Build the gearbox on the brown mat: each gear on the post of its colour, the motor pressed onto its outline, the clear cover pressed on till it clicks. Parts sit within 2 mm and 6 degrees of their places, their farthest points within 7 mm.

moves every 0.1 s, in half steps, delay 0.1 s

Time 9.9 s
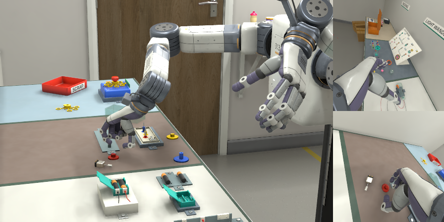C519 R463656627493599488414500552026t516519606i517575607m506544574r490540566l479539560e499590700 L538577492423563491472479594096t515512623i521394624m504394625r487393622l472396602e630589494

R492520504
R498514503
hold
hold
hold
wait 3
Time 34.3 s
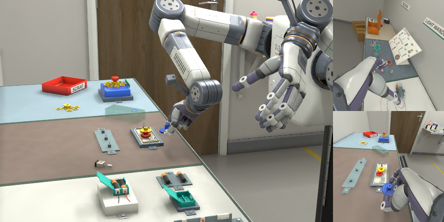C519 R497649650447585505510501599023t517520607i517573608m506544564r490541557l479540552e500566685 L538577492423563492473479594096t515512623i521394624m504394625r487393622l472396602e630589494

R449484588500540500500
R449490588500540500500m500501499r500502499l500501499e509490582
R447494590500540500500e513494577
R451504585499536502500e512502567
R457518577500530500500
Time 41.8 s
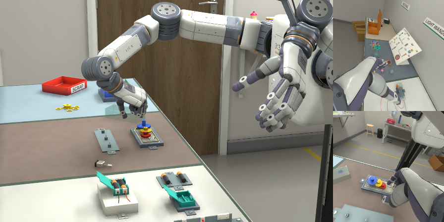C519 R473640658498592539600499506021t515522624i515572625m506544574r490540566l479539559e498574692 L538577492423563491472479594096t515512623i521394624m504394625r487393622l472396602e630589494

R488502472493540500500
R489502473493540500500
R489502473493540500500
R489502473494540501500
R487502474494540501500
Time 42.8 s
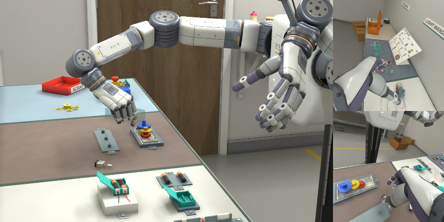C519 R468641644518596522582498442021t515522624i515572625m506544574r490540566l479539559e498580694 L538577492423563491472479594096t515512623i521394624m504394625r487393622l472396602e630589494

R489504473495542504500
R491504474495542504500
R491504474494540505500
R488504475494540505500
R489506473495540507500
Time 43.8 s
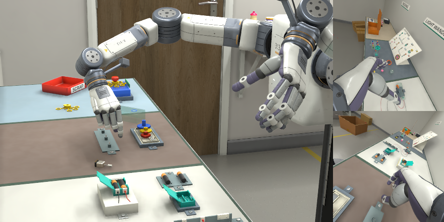C519 R463644631519598502527496404021t515522624i515572625m506544574r490540566l479539559e501578707 L538577492423563491472479594096t515512623i521394624m504394625r487393622l472396602e630589494

R491508474497540508500
R489508473498540506500
R489510473498540506500
R488512475498542506500
R491514474500540507500e503468495
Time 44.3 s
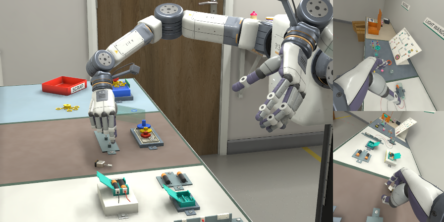C519 R461646624513599494494495400021t515522624i515572625m506544574r490540566l479539559e502575711 L538577492423563491472479594096t515512623i521394624m504394625r487393622l472396602e630589494

R489516473500538507500e501462481
R484522470501534506500e497470469
R483526471501528506500
R486520481
hold
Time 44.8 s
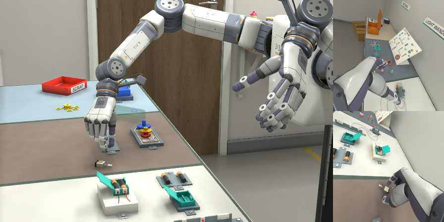C519 R457651617507599492467495406021t515522624i515572625m506544574r490540566l479539559e501569705 L538577492423563491472479594096t515512623i521394624m504394625r487393622l472396602e630589494

R498502499
hold
R500500500500500500500
R498504499
R493514495
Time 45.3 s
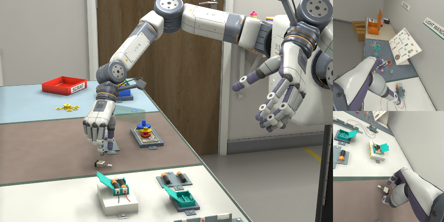C519 R457652617506599492466495406021t515522624i515572625m506544574r490540566l479539559e501569704 L538577492423563491472479594096t515512623i521394624m504394625r487393622l472396602e630589494

R493518495
R495512497
hold
hold
hold
R493508495500502500500
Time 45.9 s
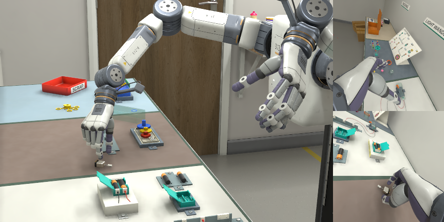C519 R456654616506599492466495406021t515522624i515572625m506544574r490540566l479539559e501571703 L538577492423563491472479594096t515512623i521394624m504394625r487393622l472396602e630589494

R485516490
R484526489
R487530491
R495526494
R497518498
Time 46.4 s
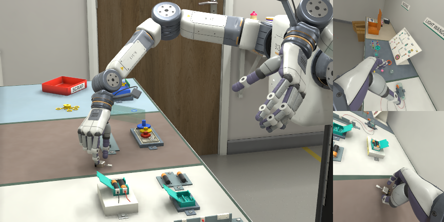C519 R453659614507599492465495406021t515522624i515572625m506544574r490540566l479539559e499576700 L538577492423563491472479594096t515512623i521394624m504394625r487393622l472396602e630589494

hold
hold
hold
Rt500505500i500496500
R501498503502502501500
Rt500505500i500496500
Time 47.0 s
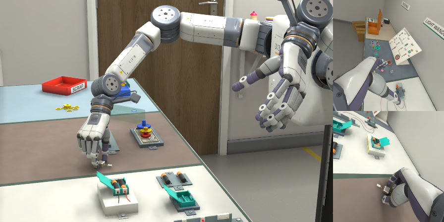C519 R453661614506599492465495406018t515525624i515570625m506544574r490540566l479539559e499576700 L538577492423563491472479594096t515512623i521394624m504394625r487393622l472396602e630589494

R500498500t500504500i500496500
Rt500504500i500496500
Rt500504500i500496500
Rt500504500i500496500
Rt499504500i500496500
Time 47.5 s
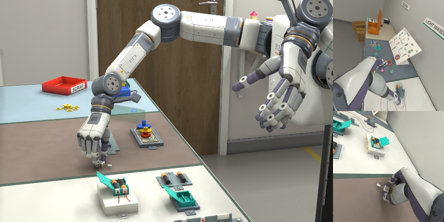C519 R453660614506600493464495407008t515531624i515565625m506544574r490540566l479539559e499576699 L538577492423563491472479594096t515512623i521394624m504394625r487393622l472396602e630589494

Rt500503499i500497499
Rt501509497i502491497m500500498r500500498l500500498
Rt502515495i503485495m500500497r500500497
Rt501516495i502485495m500500497l501500497
Rt502516495i502484495m500500497r500500497
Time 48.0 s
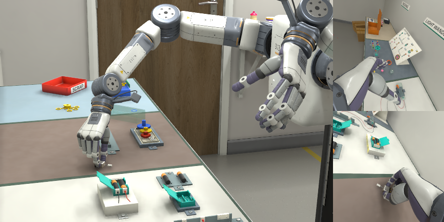C519 R453660614506600493464495407006t515533624i516563625m506544571r490540564l479539557e499576699 L538577492423563491472479594096t515512623i521394624m504394625r487393622l472396602e630589494

Rm500500497r500500497l501500498
Rm500500497r500500497l500500498
R500494500m500500497r500500497l500500498
R500486500
R504474505500494500500i502485495m500500497r500501497l500501498
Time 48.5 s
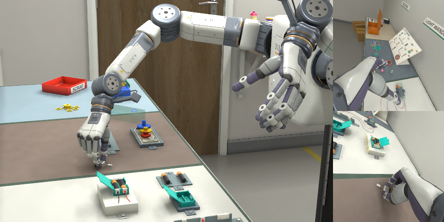C519 R453659614506600493465495407006t515532624i516563625m506544567r491540559l479539554e499575699 L538577492423563491472479594096t515512623i521394624m504394625r487393622l472396602e630589494

R510464514500486500500
R517462521498476499500m500500497l500501498
R519468525498466499500m500501498r499501498
R521478526500460500500
R520482528500458500500
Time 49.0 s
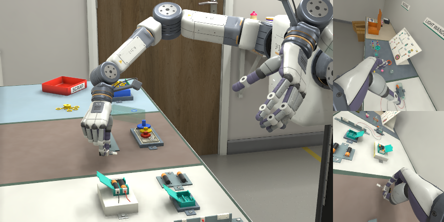C519 R456652619507600494485495401007t515532624i516563625m507545563r490542556l479541551e500576706 L538577492423563491472479594096t515512623i521394624m504394625r487393622l472396602e630589494

R521486529500458500500m500500499r500502499l500501499
R522488528500458500500
R522488528500458500500
R522490528501458498500
R522490528501458498500
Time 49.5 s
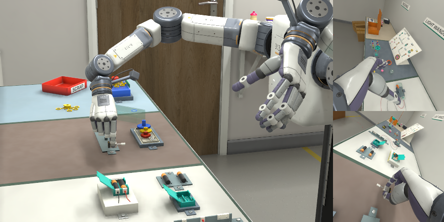C519 R462649626509600496520495402007t515532624i516563625m507545562r490543555l478542550e501579709 L538577492423563491472479594096t515512623i521394624m504394625r487393622l472396602e630589494

R521490529501458498500
R524492529500460500500
R524494529500460500500
R524494529501458498500
R521494529501458498500
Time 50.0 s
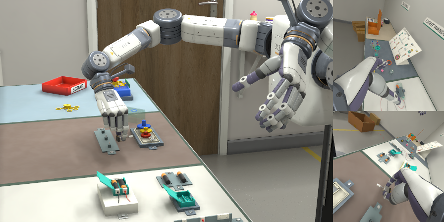C519 R467647633509600500552495415007t515532624i516563625m507545562r490543555l478542550e501580709 L538577492423563491472479594096t515512623i521394624m504394625r487393622l472396602e630589494

R524494529501458498500
R524496529500458500500
R524496529500458500500
R523498530500458500500
R523498530501458498500
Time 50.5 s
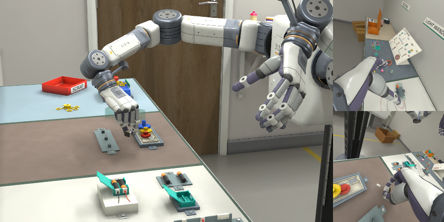C519 R473646640509600503578495438007t515532624i516563625m507545562r490543555l478542550e501580708 L538577492423563491472479594096t515512623i521394624m504394625r487393622l472396602e630589494

R523498530501458498500
R526498530502458501500
R526500530502460501500
R524502531500460500500
R524504531501458498500
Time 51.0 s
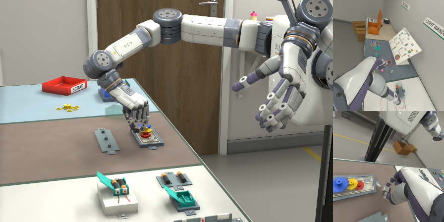C519 R479646648507600506595495468007t515532624i516563625m507545562r490543555l478542550e501579708 L538577492423563491472479594096t515512623i521394624m504394625r487393622l472396602e630589494

R523504530501458498500
R524504529500458500500e500488500
R524506529500458500500t503516494
R524508529500458500500
R526514530501460498500
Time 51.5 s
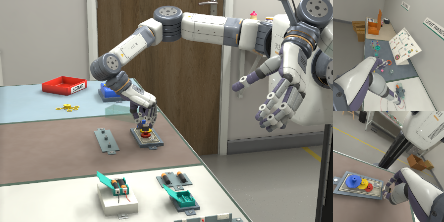C519 R485647655504600508600495503006t516533624i516563625m507545562r490543555l478542550e501578709 L538577492423563491472479594096t515512623i521394624m504394625r487393622l472396602e630589494

R524518531500464500500
R521526526500474500500
R515534520500484500500
R509532508
R503520502
